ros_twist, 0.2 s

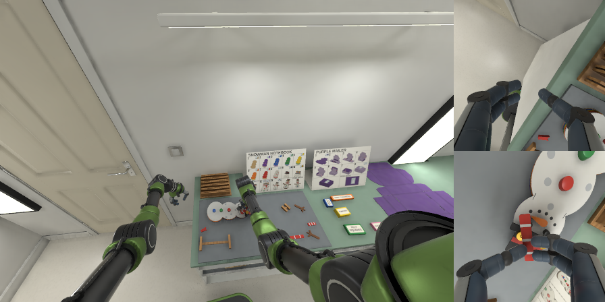R 551 -241 926, 16 0 -99, 90 42 14, 5, tips 0 -12 128, 12 11 130, -12 11 130. L 682 158 948, 0 0 -100, 27 -96 0, 28, tips 0 23 145, 12 -22 147, -12 -22 146. Base. Camera 117 -18 1849, 72 -16 -68, -21 -98 0

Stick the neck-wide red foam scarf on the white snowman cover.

right_twist: {linear: {x: 0.066, y: 0.119, z: -0.018}, angular: {x: -0.12, y: 0.38, z: 1.76}}
right_gripper: {position: 0.000}
right_thumb: {thumb_x: 0.000, thumb_y: 0.000, thumb_z: 0.000}
right_index: {index_x: 0.000, index_y: 0.000, index_z: 0.000}
right_middle: {middle_x: 0.000, middle_y: 0.000, middle_z: 0.000}
left_twist: {linear: {x: 0.000, y: 0.000, z: 0.000}, angular: {x: 0.00, y: 0.00, z: 0.00}}
left_gripper: {position: 0.028}
left_thumb: {thumb_x: 0.000, thumb_y: 0.000, thumb_z: 0.000}
left_index: {index_x: 0.000, index_y: 0.000, index_z: 0.000}
left_middle: {middle_x: 0.000, middle_y: 0.000, middle_z: 0.000}
cmd_vel: {linear: {x: 0.000, y: 0.000}, angular: {z: 0.00}}
